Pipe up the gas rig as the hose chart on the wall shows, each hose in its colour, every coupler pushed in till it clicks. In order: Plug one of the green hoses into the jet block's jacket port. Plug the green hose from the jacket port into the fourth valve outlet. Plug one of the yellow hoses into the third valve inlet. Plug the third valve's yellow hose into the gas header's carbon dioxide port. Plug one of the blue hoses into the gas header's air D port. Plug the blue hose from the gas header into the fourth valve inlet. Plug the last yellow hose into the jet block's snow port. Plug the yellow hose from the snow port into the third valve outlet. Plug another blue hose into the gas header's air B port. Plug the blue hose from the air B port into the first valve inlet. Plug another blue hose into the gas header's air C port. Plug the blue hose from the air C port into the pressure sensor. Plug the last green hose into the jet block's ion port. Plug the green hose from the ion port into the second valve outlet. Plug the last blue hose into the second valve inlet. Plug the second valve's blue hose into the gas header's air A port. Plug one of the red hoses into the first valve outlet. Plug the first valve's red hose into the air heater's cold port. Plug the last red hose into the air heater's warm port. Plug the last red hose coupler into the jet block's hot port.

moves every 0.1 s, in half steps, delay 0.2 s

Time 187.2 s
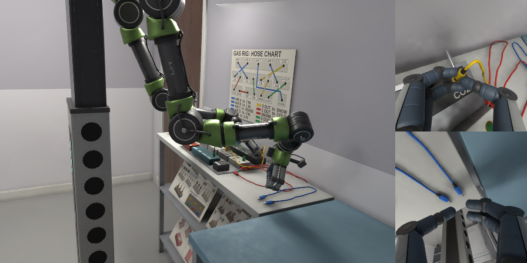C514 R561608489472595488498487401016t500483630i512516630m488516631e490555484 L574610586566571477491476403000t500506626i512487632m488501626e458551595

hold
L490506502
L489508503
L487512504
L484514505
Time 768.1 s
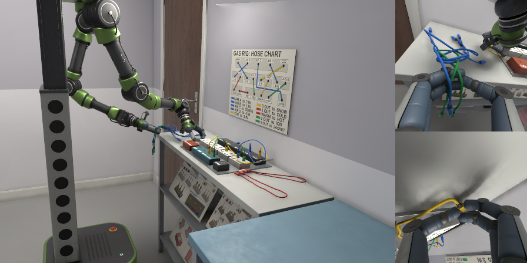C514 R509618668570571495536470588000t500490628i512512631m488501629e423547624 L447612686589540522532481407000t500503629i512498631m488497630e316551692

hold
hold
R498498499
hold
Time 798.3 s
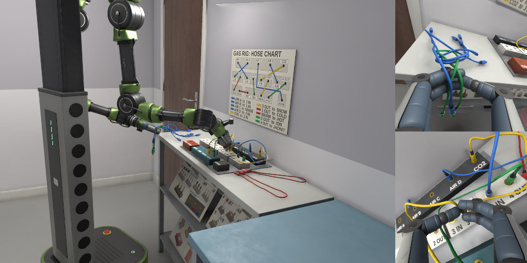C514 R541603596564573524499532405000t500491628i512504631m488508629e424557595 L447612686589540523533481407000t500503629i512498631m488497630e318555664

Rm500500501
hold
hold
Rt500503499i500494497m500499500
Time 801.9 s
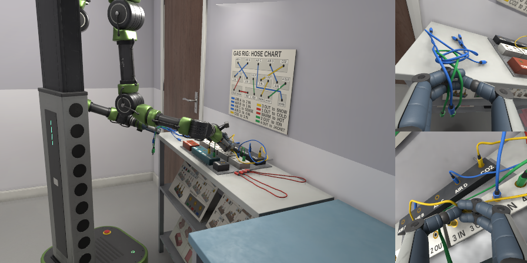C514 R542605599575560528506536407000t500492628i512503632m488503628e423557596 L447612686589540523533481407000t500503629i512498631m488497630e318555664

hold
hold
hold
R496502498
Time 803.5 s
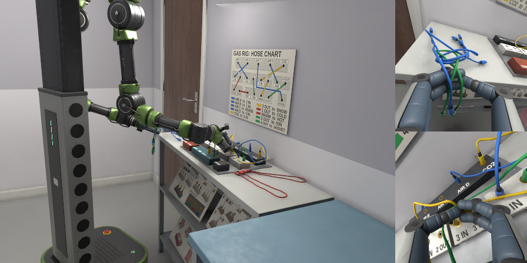C514 R542605600575556535506548412000t500492628i512503632m488503628e425557595 L447612686589540523533481407000t500503629i512498631m488497630e318555664

hold
hold
hold
hold
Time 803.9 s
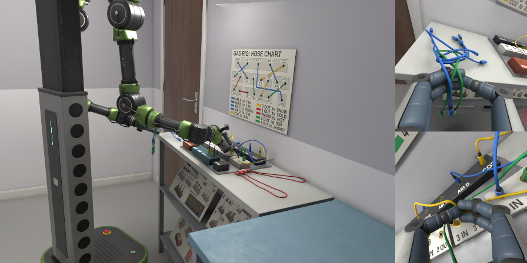C514 R542605600575556536506548413000t500492628i512503632m488503628e425557595 L447612686589540523533481407000t500503629i512498631m488497630e318555664

hold
R497502501
R497500501
R498496499
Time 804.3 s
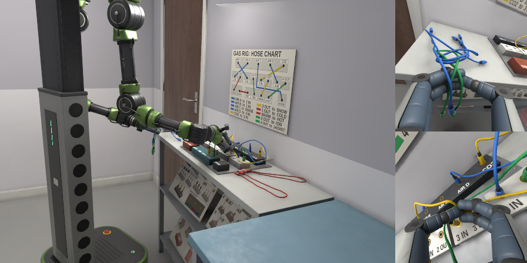C514 R542605600575556536506548413000t500492628i512503632m488503628e425557595 L447612686589540523533481407000t500503629i512498631m488497630e318555664

hold
R499494497
R502496496
R501498498
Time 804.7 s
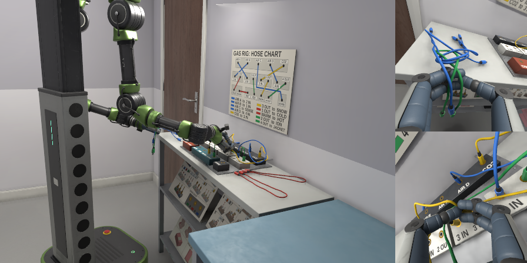C514 R542605599575556536505548413000t500492628i512503632m488503628e424557595 L447612686589540523533481407000t500503629i512498631m488497630e318555664

R499504497
R498506499
R498506499
hold
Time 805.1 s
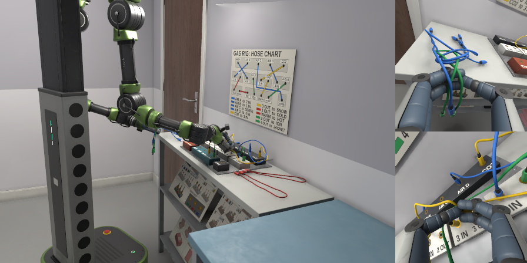C514 R542605599575556536506549413000t500492628i512503632m488503628e425557595 L447612686589540523533481407000t500503629i512498631m488497630e318555664

R497506501502500501500
hold
hold
hold
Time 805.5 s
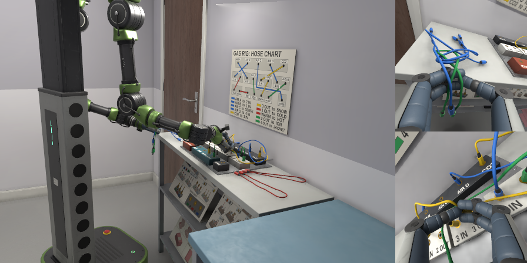C514 R542605599575555536506549413000t500492628i512503632m488503628e425557595 L447612686589540523533481407000t500503629i512498631m488497630e318555664

R498502499
R497498501
R496496503
R496494503
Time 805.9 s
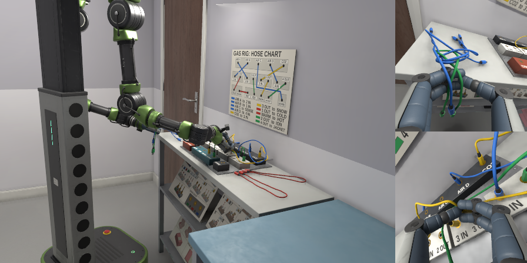C514 R542605599575555536506549413000t500492628i512503632m488503628e425557595 L447612686589540523533481407000t500503629i512498631m488497630e318555664

R494494504
R491496504
R491500504
R495504502
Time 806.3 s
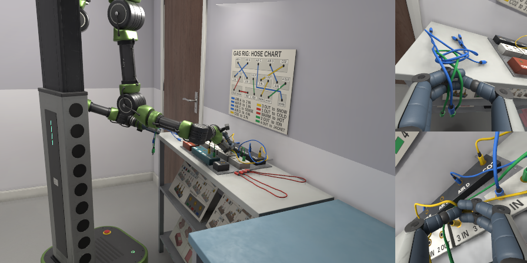C514 R542604600575556536506549413000t500492628i512503632m488503628e425557595 L447612686588541523533481407000t500503629i512498631m488497630e318555664

R497506501
R498506499
hold
hold
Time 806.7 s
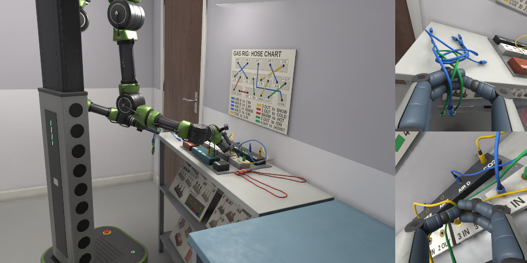C514 R541605600575556536506549413000t500492628i512503632m488503628e424557595 L447612686589540523533481407000t500503629i512498631m488497630e318555664

hold
hold
R497502501
R497500501
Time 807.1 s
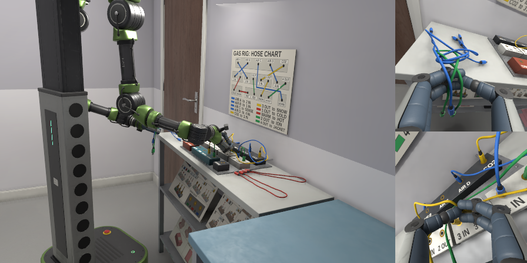C514 R541605600575555536506549413000t500492628i512503632m488503628e424557595 L447612686589540523533481407000t500503629i512498631m488497630e318555664

R498496499
R499494497
R499494493
R500496491
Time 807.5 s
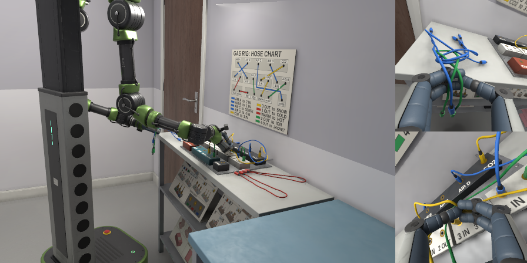C514 R541605600575556536506549413000t500492628i512503632m488503628e424557595 L447612686589540523533481407000t500503629i512498631m488497630e318555664

R499500493
R497504496
R498506499
R498506499
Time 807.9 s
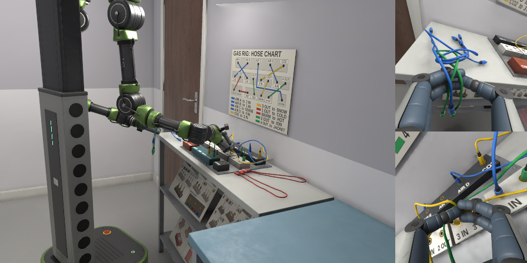C514 R541604599575556536506549413000t500492628i512503632m488503628e424557595 L447612686589540523533481407000t500503629i512498631m488497630e318555664

R498506499
hold
hold
hold
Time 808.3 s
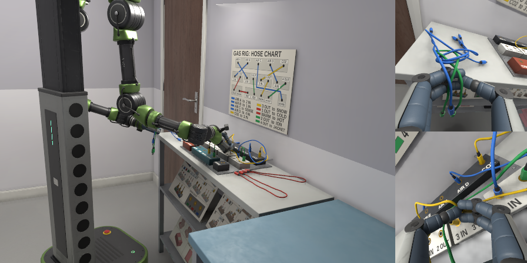C514 R541605599575556536506549413000t500492628i512503632m488503628e425557595 L447612686589540523533481407000t500503629i512498631m488497630e318555664

hold
R497502501
R497500501
R500496500
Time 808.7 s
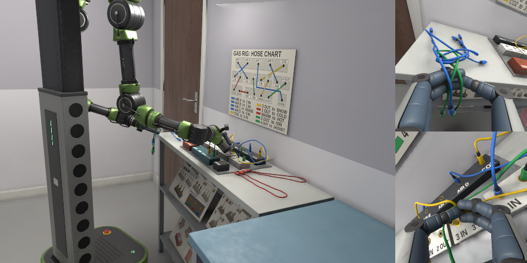C514 R541605599575556536506549413000t500492628i512503632m488503627e425557595 L447612686589540523533481407000t500503629i512498631m488497630e318555664

R501494498
R505494496
R507496495
R505500496
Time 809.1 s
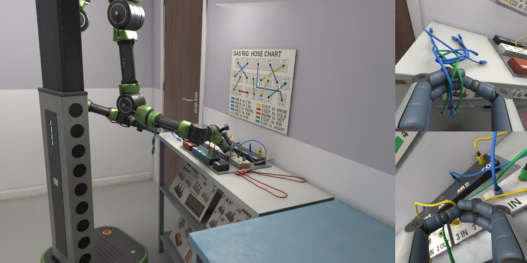C514 R542605599575556536505549413000t500492628i512503632m488503628e425557595 L447612686589540523533481407000t500503629i512498631m488497630e318555664

R504504497
R498506499
R498508499
hold
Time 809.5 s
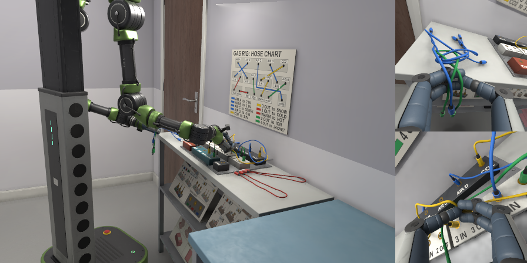C514 R543605598575556536506549413000t500492628i512503632m488503628e426557594 L447612686589540523533481407000t500503629i512498631m488497630e318555664

hold
hold
hold
hold
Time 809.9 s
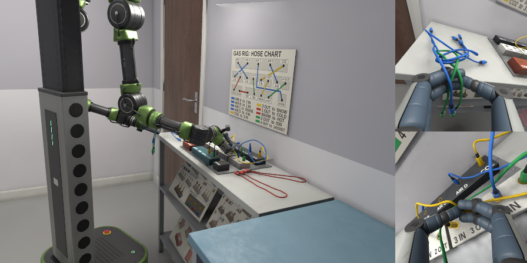C514 R543605598575555536506549413000t500492628i512503632m488503628e426557594 L447612686589540523533481407000t500503629i512498631m488497630e318555664

hold
R496504498
R495504497
R494504495
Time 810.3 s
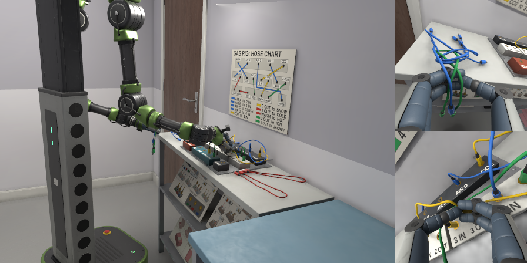C514 R543605598575555536506549413000t500492628i512503632m488503628e426557594 L447612686589540523533481407000t500503629i512498631m488497630e318555664

R492504494
R490504493
R490504493
R492506494
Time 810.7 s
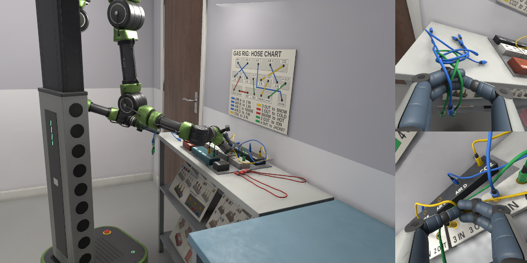C514 R542605598575555536506549413000t500492628i512503632m488503628e426557594 L447612686589540523533481407000t500503629i512498631m488497630e318555664

R493506496
R493506496
R493508496
hold
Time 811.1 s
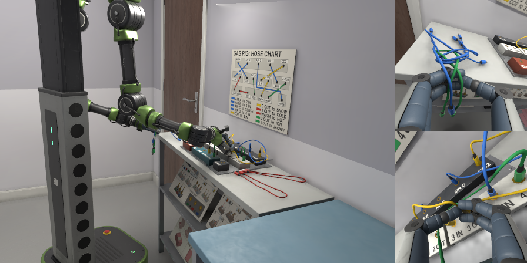C514 R542606597575555536506549413000t500492629i512503632m488503628e426557594 L447612686589540523533481407000t500503629i512498631m488497630e318555664

hold
hold
hold
hold
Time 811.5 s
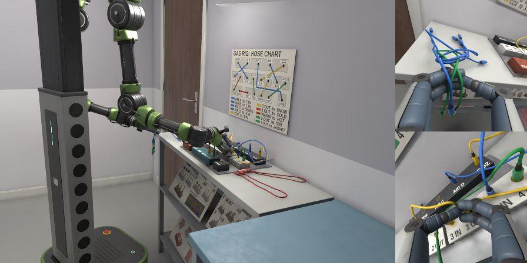C514 R541606596575555536506549413000t500492629i512503632m488503628e426557594 L447612686589540523533481407000t500503629i512498631m488497630e318555664

hold
hold
R497508501
R497510501t500509495i500489494m500497499
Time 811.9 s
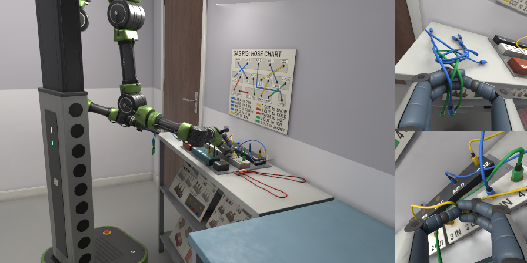C514 R541606596575555536506549413000t500492629i512503632m488503628e426557594 L447612686589540523533481407000t500503629i512498631m488497630e318555664

R497514501t500509494i500489493
R497516501
R497518501t500510494m500497499
R498520499i500489493
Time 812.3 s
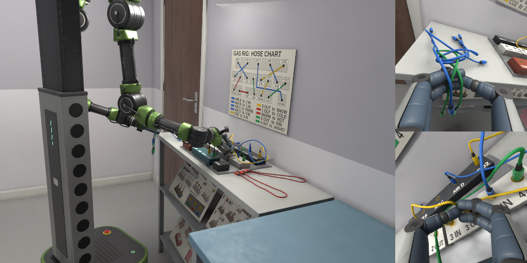C514 R541606596575555536506549413000t500492629i512503632m488502628e426557594 L447612686589540523533481407000t500503629i512498631m488497630e318555664

R497520501
R497522501
R496522503
R494522504
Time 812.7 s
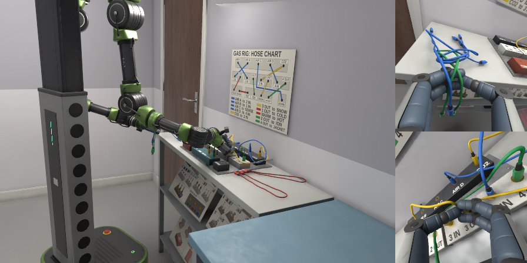C514 R542607596575555536506549413000t500492628i512503632m488501628e427557594 L446612686589540523533481407000t500503629i512498631m488497630e319555664

hold
R497516501
hold
hold
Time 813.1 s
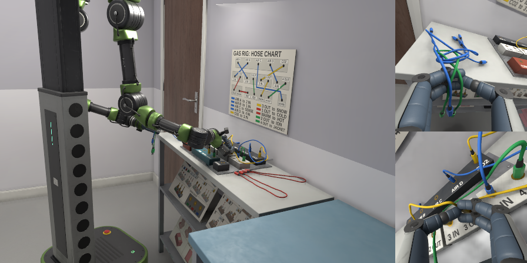C514 R541608596575555536506549413000t500492628i512503632m488501628e427557594 L447612686589540523533481407000t500503629i512498631m488497630e319555664

hold
hold
hold
hold
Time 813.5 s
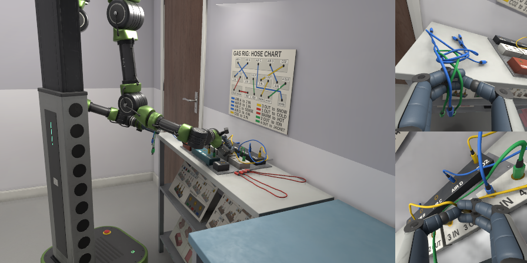C514 R541608596575555536506549413000t500492628i512502632m488501628e427557594 L446612686589540523533481407000t500503629i512498631m488497630e318555664

R497510501
R497506501
R497502501
R497500501
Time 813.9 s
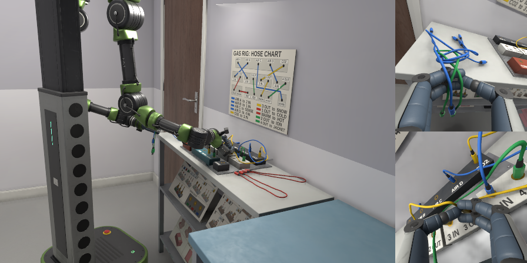C514 R541608596575555536506549413000t500492628i512503632m488501628e427557594 L446612686589540523533481407000t500503629i512498631m488497630e318555664

hold
hold
hold
R498500499
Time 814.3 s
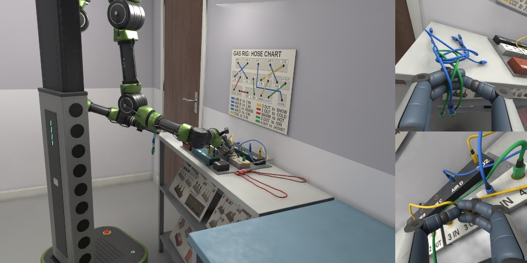C514 R541608596575555537506549413000t500492628i512503632m488501628e426557594 L447612686589540523533481407000t500503629i512498631m488497630e318555664

Rt500509494i500490493m500499499
Rt500502497i500499496m500505501
Rt500494500i500509498m500512502
Rt500491501i500513499m500514503
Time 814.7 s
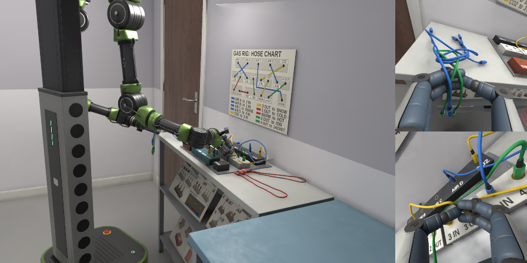C514 R541608596575555537506549413000t500492629i512503632m488501628e426557594 L447612686589540523533481407000t500503629i512498631m488497630e318555664

Rt500490502i500513499
Rt500493502i500508500m500510503
Rt500498501i500503500m500510503
Rm500510503
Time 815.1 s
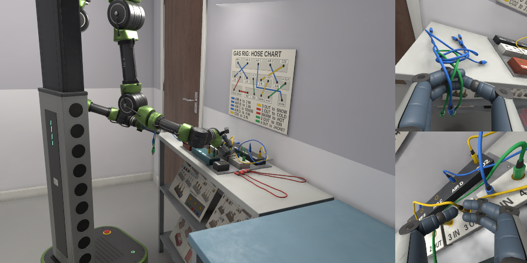C514 R541608596575556537506549413009t500485629i512513631m488509629e427557594 L447612686589540523533481407000t500503629i512498631m488497630e318555664

Rm500511503
Rm500511503
Rm500511503
hold
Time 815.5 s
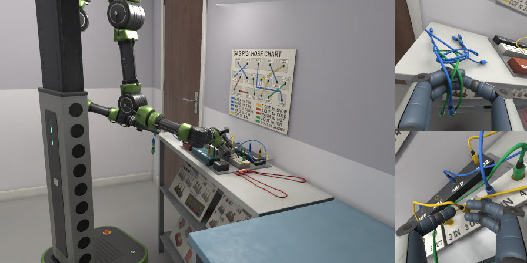C514 R541607596575556536506549413014t500483630i512516630m488512629e426557594 L447612686589540523533481407000t500503629i512498631m488497630e318555664

R494502499497498501500m500510504
R488498496490496502500m500510504
R481492493482492504500m500510504
R473480491474490507500
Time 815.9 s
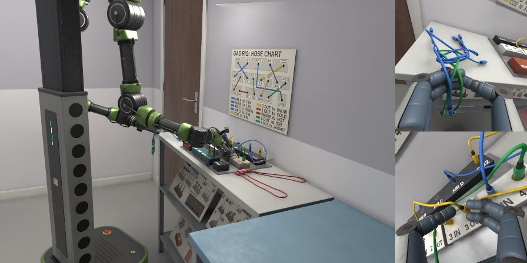C514 R541607596575556536506548413016t500483630i512516630m488515629e426557594 L447612686589540523533481407000t500503629i512498631m488497630e318555664

R470468489469488509500m500504501
R468456488466486510500m500495498
R470456489469488509500m500493498
R475458492473490509500m500493498
